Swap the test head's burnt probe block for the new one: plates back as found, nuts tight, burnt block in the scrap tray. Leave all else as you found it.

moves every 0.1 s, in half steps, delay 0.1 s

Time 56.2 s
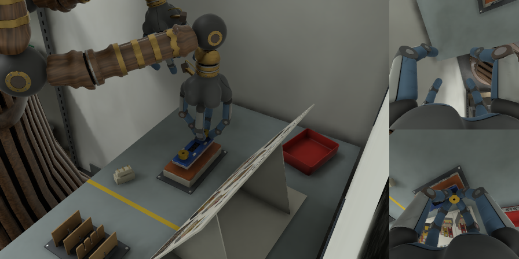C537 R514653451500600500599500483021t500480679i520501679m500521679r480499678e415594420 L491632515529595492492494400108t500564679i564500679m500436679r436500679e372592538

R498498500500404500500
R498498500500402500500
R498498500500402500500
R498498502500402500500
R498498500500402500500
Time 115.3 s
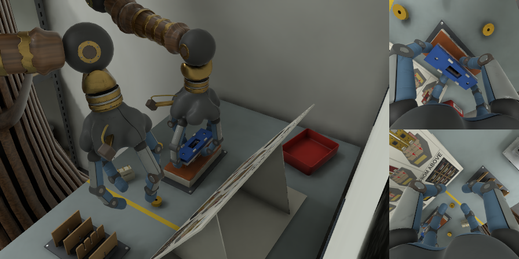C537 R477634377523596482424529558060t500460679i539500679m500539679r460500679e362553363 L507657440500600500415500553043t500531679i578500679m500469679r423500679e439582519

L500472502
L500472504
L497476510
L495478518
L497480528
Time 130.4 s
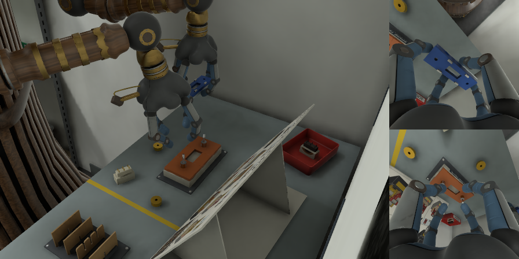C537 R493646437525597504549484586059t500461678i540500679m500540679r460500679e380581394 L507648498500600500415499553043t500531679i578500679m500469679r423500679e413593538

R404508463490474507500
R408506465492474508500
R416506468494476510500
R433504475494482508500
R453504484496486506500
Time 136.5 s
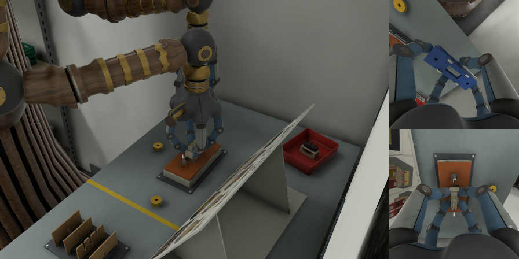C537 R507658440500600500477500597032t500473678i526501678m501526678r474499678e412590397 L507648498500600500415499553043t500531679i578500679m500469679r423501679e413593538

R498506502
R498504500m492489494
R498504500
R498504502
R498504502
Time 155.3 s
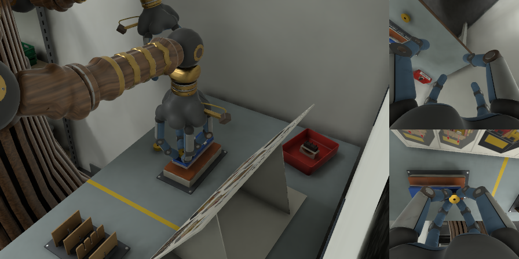C537 R500654429500600500403500477021t500480678i521500678m501521678r480500678e434565351 L488632511529595490420530552065t500542679i587500679m500458679r413500679e370591540

R498500502500608500500
R496502502498610500500
R496502502498612500500
R498500502500612500500m499489495
R498500502500610500500
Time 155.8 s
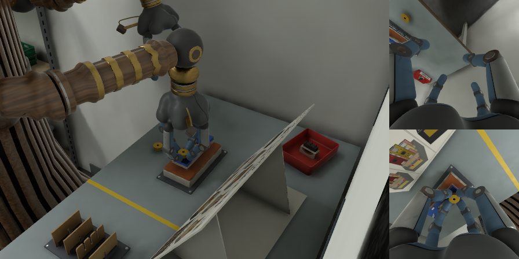C537 R500654429500600500425500566022t500479678i521499678m501521678r480500678e415579369 L488632511529595490420530552065t500542679i587500679m500458679r413500679e370591540

R496502502498610502500
R496502502498610502500
R498500504500610500500
R498500504500610500500
R498502504500610500500i490501495m501490495r509500495e485512549
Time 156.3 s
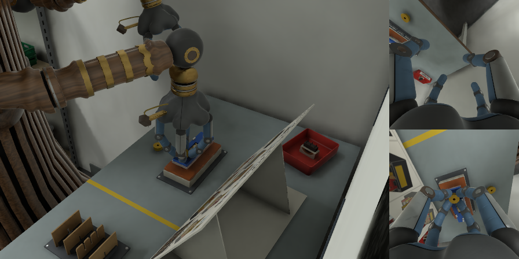C537 R500654429500600500529500596022t500479678i521499678m500520678r480500678e403587392 L488632511529595490420530552065t500542679i587500679m500458679r413500679e370591540

R498502504500608500500
R496500504500606500500
R498500504500606502500
R498502504500606502500
R498500504500604500500
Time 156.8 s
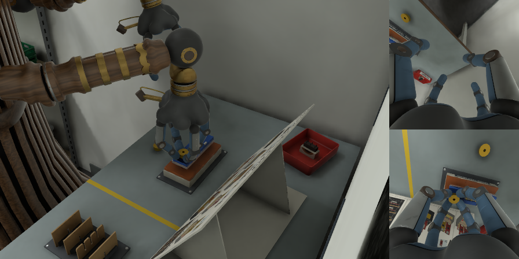C537 R500654429500600500597500526021t500479678i521500678m500520678r479500678e400590403 L488632511529595490420530552065t500542679i587500679m500458679r413500679e370591540

R498500504500604498500
R498502504500606500500e495504526
R498500504500606500500i491499496
R498500502500604500500
R498502502500604500500
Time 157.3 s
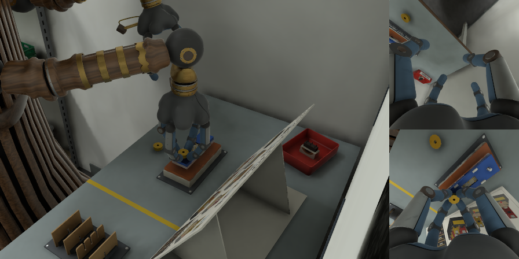C537 R500654429500600499581500441021t500480678i520500678m500521678r479500678e398591410 L488632511529595490420530552065t500542679i587500679m500458679r413500679e370591540

R498500504500604500500
R498500504500602498500
R498502504500602498500
R498500502500600500500
R498500502500600500500e499500518
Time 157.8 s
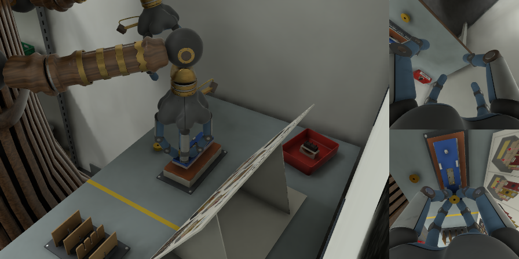C537 R500654429500600500497500400022t500480678i521500678m500521678r479500678e397591417 L488632511529595490420530552065t500542679i587500679m500458679r413500679e370591540

R498502502500600500500
R498502502500600500500
R498500502500600500500
R496500502500598500500r509498496
R496502502500570498500
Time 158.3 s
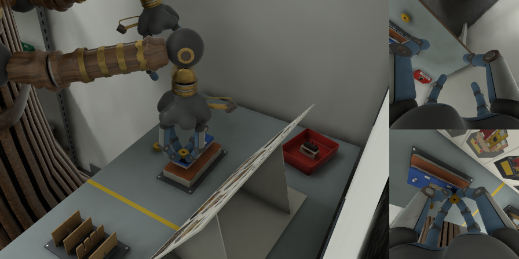C537 R500654429500600500418499443022t500480678i521500678m501521678r480501678e397591423 L488632511529595490420530552065t500542679i587500679m500458679r413500679e370591540

R498502502500530500500
hold
hold
R496496502t500505498i493500497m500492497r505499498
R496494502500496500500t500501499i498500499m500498499r501500499
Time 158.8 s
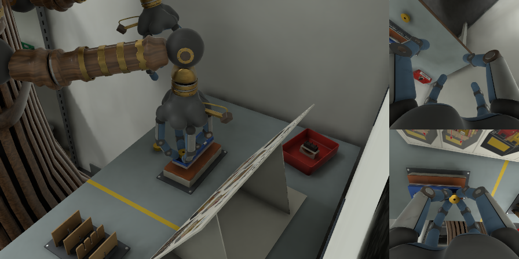C537 R500654429500600500404499472021t500480678i521500678m501521678r480500678e397591425 L488632511529595490420530552065t500542679i587500679m500458679r413500679e370591540

R496494502500492500500t500499500i501500500m500501500r499500500
R496494502500484498500i501500500m500502500r499500500
R498496502500452498500t500499500i501500500m500502500r498500500
R498498500500418500500t500498499i502500499m500503499r497500499
R498498500500404502500t500493500i506500499m500506500r493500500
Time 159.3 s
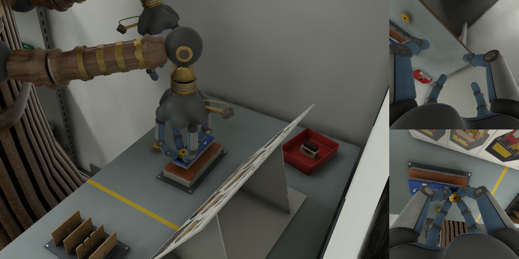C537 R500653429500600500411500455025t500478679i524500679m501523679r478500678e396591424 L488632511529595490420530552065t500542679i587500679m500458679r413500679e370591540

R498500500502402500500i507500499e505502472
R498500500502400500500i505500500m499504500r495500501
R498498500500400500500t500498500i502500500m499502500
R498498500500402500500i500500501
R498500500500402500500
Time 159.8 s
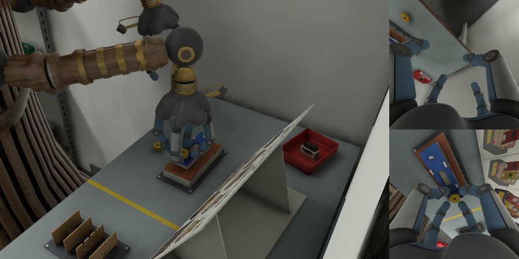C537 R500653429500600500484500401038t500471679i530500678m500529678r471500678e397591418 L488632511529595490420530552065t500542679i587500679m500458679r413500679e370591540

R498498500500402500500
R500498502500400500500r499500501
R500498502500398500500e506496468
R498500500500396500500
R498500500502396500500
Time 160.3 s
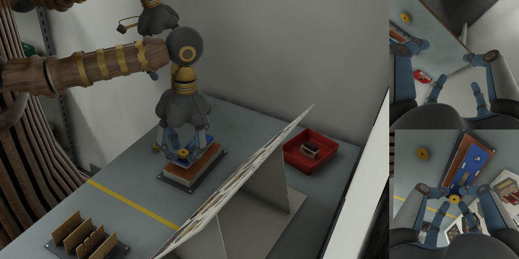C537 R500653429500600500578500437039t500471678i530500679m500529679r470500679e398590409 L488632511529595490420530552065t500542679i587500679m500458679r413500679e370591540

R498500500502396500500
R498498500500398500500
R496498500500398500500
R498498500500396500500e510494460
R498498500500396500500
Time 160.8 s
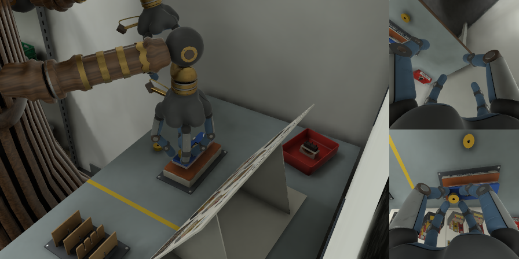C537 R500653429500600500598500521039t500471678i530500679m500529679r470500679e400590403 L488632511529595490420530552065t500542679i587500679m500458679r413500679e370591540

R498500500500396500500
R498500500500396498500
R498498502500394498500
R498498502500392500500e523486445
R498498502500392500500
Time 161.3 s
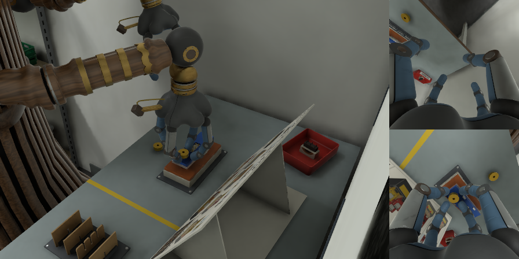C537 R500653429500600500535500594039t500471678i530500679m500529679r470500679e403587391 L488632511529595490420530552065t500542679i587500679m500458679r413500679e370591540

R498498500500392500500
R498498500502392500500
R498500500502392500500e540470428
R498500500500392500500
R498498502500392498500
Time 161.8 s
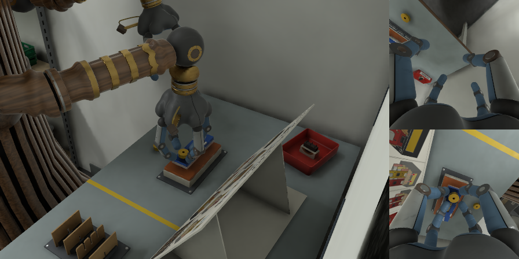C537 R500653429499600500437500577039t500471678i530500679m500529679r470500679e412581374 L488632511529595490420530552065t500542679i587500679m500458679r413500679e370591540

R498498502502392498500
R498498500502392500500
R498498500500392500500
R498498500500404500500
R498498502502418500500
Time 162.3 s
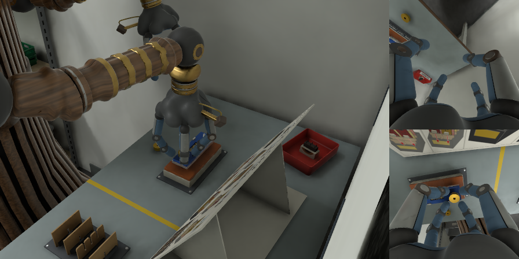C537 R500653429500600499403500475039t500471678i530500679m500529679r470500679e435565351 L488632511529595490420530552065t500542679i587500679m500458679r413500679e369591540

R496498502502438500500
R496498500502456500500
R498500500502474500500
R498500500500490500500
hold
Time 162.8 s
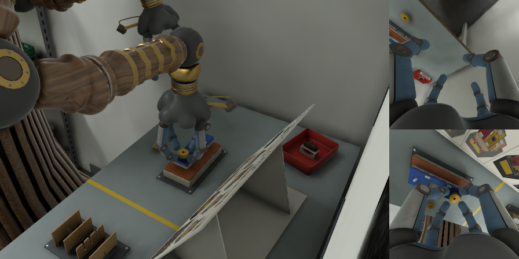C537 R500653429500600500424500435039t500471678i530500679m500529679r470500679e444558345 L488632511529595490420530552065t500542679i587500679m500458679r413500679e369591540

R498498502
Ri498500499m500499500r502500499
Rt500506500i493500499m500494500r508500499
Rt500511501i488500500m500489501r513500500
Rt500511500i489500500m500489500
Rt500503499i495500498m500495498r505500498
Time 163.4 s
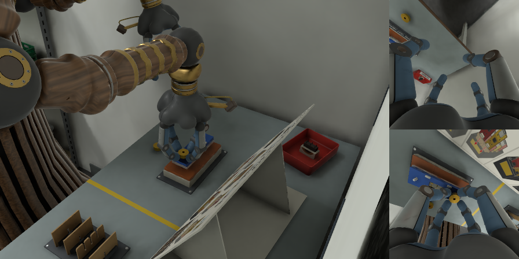C537 R500653429500600500424500435025t500478679i523500679m500523680r478500680e444558345 L488632511529595490420530552065t500542679i587500679m500458679r413500679e369591540

Rt500504496i492500494m500491494r508500494
Rt500507495i488500492m500487492r512500492
R498498502500510500500i489500494m500489494
R498496502500526500500t500506497r511500495
R498496502500556500500
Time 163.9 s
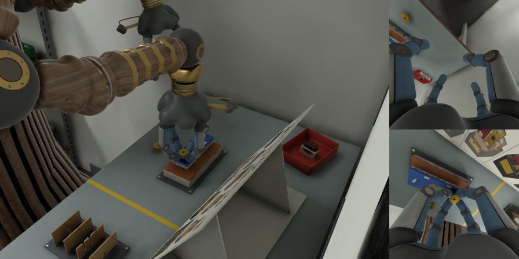C537 R500654429499600500420499440022t500480678i521499678m501521678r480500678e443558346 L488632511529595490420530552065t500542679i587500679m500458679r413500679e369591540

R498496502500588498500
R496496502500604498500
R496496502498608500500
R498496502498608500500
R498496502498606500500i490503495m498490495r510499494
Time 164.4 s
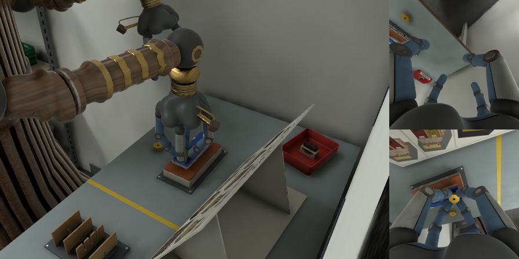C537 R500654429500600501403500523022t500479678i521498678m501521678r480500678e425572358 L488632511529595490420530552065t500542679i587500679m500458679r413500679e369591540

R496496502498606500500
R496496502498608500500
R498496504500608500500
R498496504500606500500
R498496504498606502500i490503495m498491495r511498495
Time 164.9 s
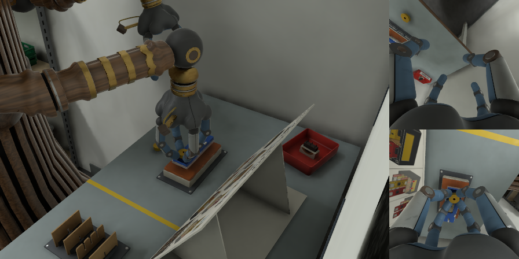C537 R500654429500600501469499595022t500479678i521499678m500521678r480500678e408583379 L488632511529595490420530552065t500542679i587500679m500458679r413500679e370591540

R498496504498606502500
R496496504500606500500
R496496504500608500500
R498498504500608500500e490510542
R498498502500606500500
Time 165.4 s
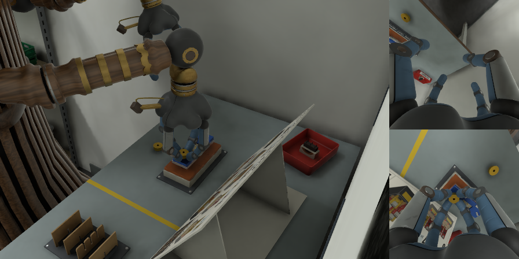C537 R500654429500600500565500576022t500479678i521500678m499520678r479499679e401588395 L488632511529595490420530552065t500542679i587500679m500458679r413500679e370591540

R496496504500604500500
R498496504500604500500i491501496m499491496r511499494
R498498504500602500500
R498498502500602500500
R498496502500602500500
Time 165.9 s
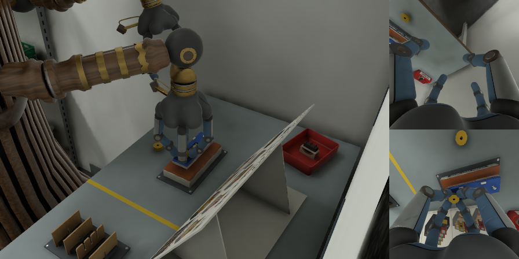C537 R500654429500600500599500487022t500479678i520500678m499521678r479499679e399590405 L488632511529595490420530552065t500542679i587500679m500458679r413500679e370591540

R496498504500602500500e497504524
R496498504500602500500i491500496r512499494
R498496502500602500500
R498498502500602500500
R496498504500602500500
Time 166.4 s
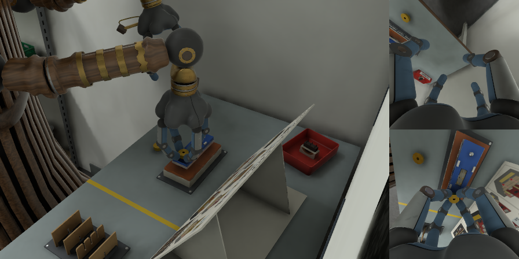C537 R500654429500600500544500410022t500479678i520500678m499521678r479500679e397591413 L488632511529595490420530552065t500542679i587500679m500458679r413500679e370591540

R496498504500602500500
R498498502500602500500
R498498502500602500500e499500518
R496498504500602500500
R496498504500602500500
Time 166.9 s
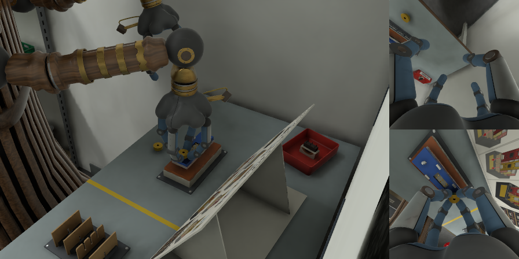C537 R500654429500600500451500413022t500480678i521500678m500521678r480500678e397591420 L488632511529595490420530552065t500542679i587500679m500458679r413500679e370591540

R498498502500602500500i490499495r511498494
R498498502500596500500
R496498504500562500500
R496498504500524500500
hold
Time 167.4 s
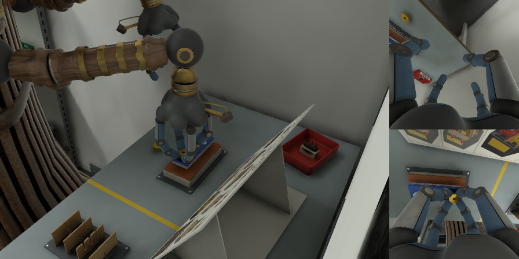C537 R500654429500600500404499473022t500479678i521499679m500521678r480500678e396591426 L488632511529595490420530552065t500542679i587500679m500458679r413500679e370591540

R498498502
Rt500505497i491500495m498493496r508498495
R498496502t500502499i497500498m499497498r503499498
R498494502500496498500t500499500i501500500m500501500r499500500
R498494502500492498500t500499500i501500500m500501500r499500500
R496496502500484500500t500498500i501500500m500501500r498500500
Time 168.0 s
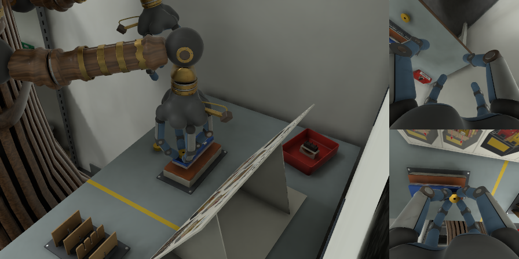C537 R500653429500600500404500471024t500479678i523500679m500522679r479500678e396591426 L488632511529595490420530552065t500542679i587500679m500458679r413500679e370591540

R496498502500454500500t500497500i502500500m500502500r498500500
R498498500500418500500t500494500i505500499m500505500r494500500
R498498500500402500500t500494500i506499499m500506500r493500500
R498500500500400500500r494500501
R498500500500400500500t500498501i502500501e504500470
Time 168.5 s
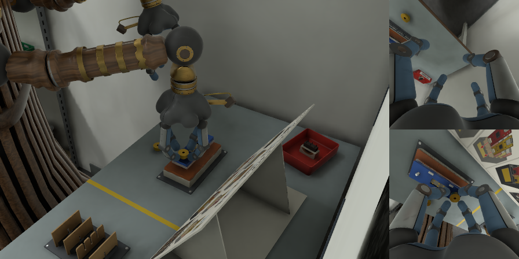C537 R500653429500600500440500420036t500472678i529500678m500527679r473500678e396591422 L488632511529595490420530552065t500542679i587500679m500458679r413500679e370591540

R498498500500398500500r498500501
R498498500500398500500
R498500500500400500500
R498500500500400500500
R498498500500400502500
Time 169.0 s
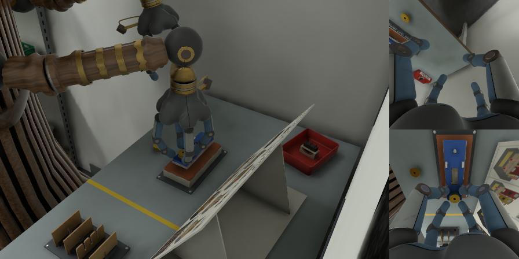C537 R500653429500600500531500405039t500471679i530500679m500529679r471500679e397591415 L488632511529595490420530552065t500542679i587500679m500458679r413500679e370591540

R498498500500400502500
R498498500500400500500e506496470
R498498500500398500500
R498498502502398500500
R498500500500400500500
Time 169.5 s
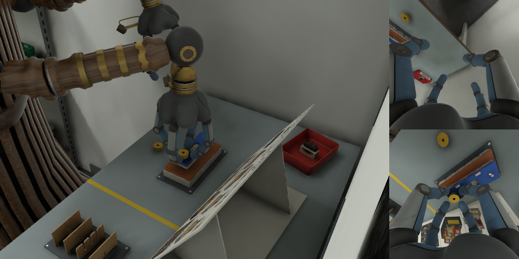C537 R500653429500600500598500482039t500471679i530500679m500529679r471500679e399590407 L488632511529595490420530552065t500542679i587500679m500458679r413500679e370591540

R498500500500398500500
R498498502500394500500e510494460
R498498502500394500500
R498498500500394500500
R498500498500394500500
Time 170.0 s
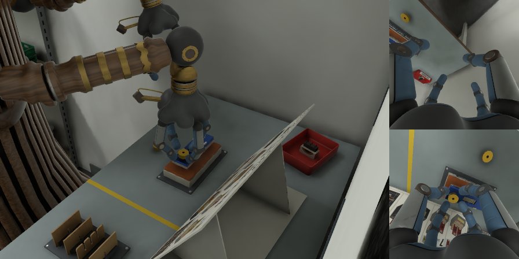C537 R500653429500600500576501565039t500471679i530500679m500529679r471500679e401589399 L488632511529595490420530552065t500542679i587500679m500458679r413500679e370591540

R498498502502394500500
R498498502500396500500e521488447
R498498500500396498500
R498498500502394500500
R498498500500394500500
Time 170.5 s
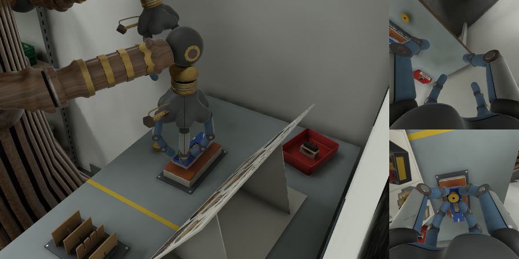C537 R500653429499600500475500597039t500471679i530500679m500529679r471500679e407585383 L488632511529595490420530552065t500542679i587500679m500458679r413500679e370591540

R498500500500394498500
R498500502502400500500e542468430
R498498502502414500500
R498498500500430498500
R498500500500448498500
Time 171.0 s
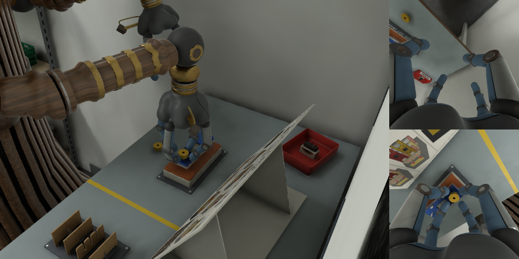C537 R500653429500600500410500543039t500471679i530500679m500529679r471500679e418577366 L488632511529595490420530552065t500542679i587500679m500458679r413500679e370591540

R498500502500464500500
R498500502502482500500
hold
hold
Rt500502500i498500500m500499500r501500500
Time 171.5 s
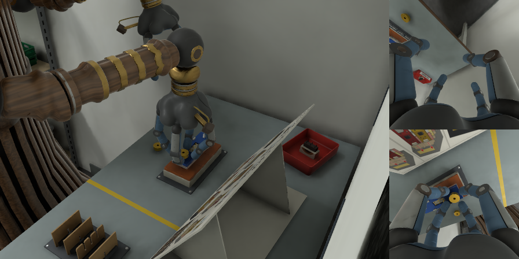C537 R500653429500600500404500527039t500471679i530500679m500529679r471500679e421575362 L488632511529595490420530552065t500542679i587500679m500458679r413500679e369591540

Rt500507500i493500500m500493500r507500500
Rt500512500i487500500m500488500r512500500
Rt500502499i497500499m500497499r503500499
Rt500505497i492500496m500493496r507500496
Rt500507495i489500493m500490494r509500494
Rr510500495
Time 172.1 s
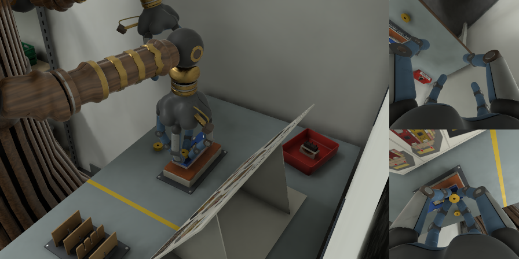C537 R500654429500600500404500527026t500477679i523500679m500522678r478500678e420575362 L488632511529595490420530552065t500542679i587500679m500458679r413500679e370591540

R498498502498512500500i491500496m500493497r508500497
R498498502498528500500t500505498i493500497m500495498r505500498
R498496502500554500500i492500496m500494497r506500497
R496498502500584500500t500504498r505499497
R496498502500600500500t500505498i492501496m499494497r506498497
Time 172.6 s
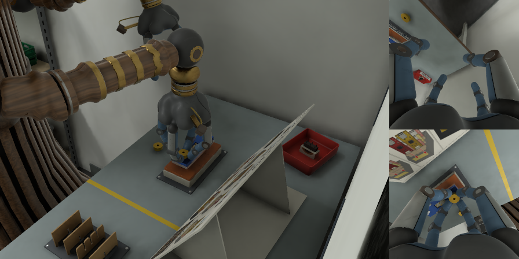C537 R500654429500600500412500548023t500479678i522499678m501521678r479501678e417578367 L488632511529595490420530552065t500542679i587500679m500458679r413500679e369591540

R498498502498604500500i491502496m498493497r508498497
R498498502498604500500t500507497i490502496m499492497r509498496
R498498502498604500500i490502495m499492496
R498498502500604500500r509498495
R498498502500604500500e481516551
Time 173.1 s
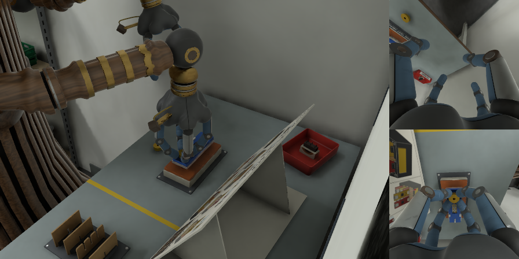C537 R500654429500600500491500600022t500479678i521499678m501521678r479500678e405586386 L488632511529595490420530552065t500542679i587500679m500458679r413500679e370591540

R498498504500604502500
R498498504500604502500
R496498502500604500500
R496498502498604500500
R498498504500604500500e494506534
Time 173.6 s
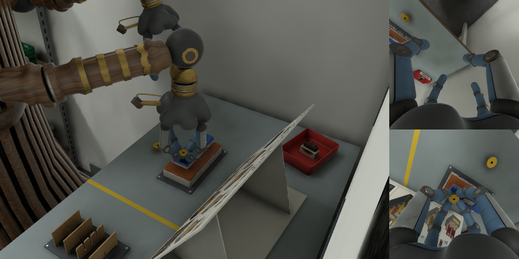C537 R500654429500600500584500554022t500479678i520500678m500521678r479500678e400590401 L488632511529595490420530552065t500542679i587500679m500458679r413500679e370591540

R498498504500604500500
R498498502500604500500i492501496r510498495
R498498502500604500500
R496498504500604500500
R496498502500602500500
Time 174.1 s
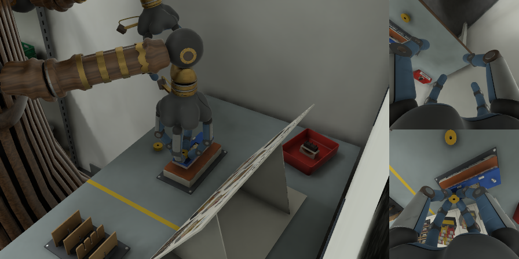C537 R500654429500600500591500458022t500479678i520500678m500521678r479500678e398591410 L488632511529595490420530552065t500542679i587500679m500458679r413500679e370591540

R498498502500600500500
R498498502500598500500e499502520
R498498502500598500500
R498498502500600500500
R498498502500600500500
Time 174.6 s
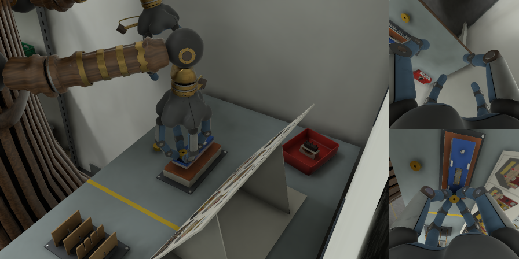C537 R500654429500600500519500402022t500480678i521500678m500521678r479500678e397591417 L488632511529595490420530552065t500542679i587500679m500458679r413500679e370591540

R496498502500600500500
R496498502500600500500
R498498502500598500500
R498498502498598500500m497492496r510497495
R496498502498600500500e497498516
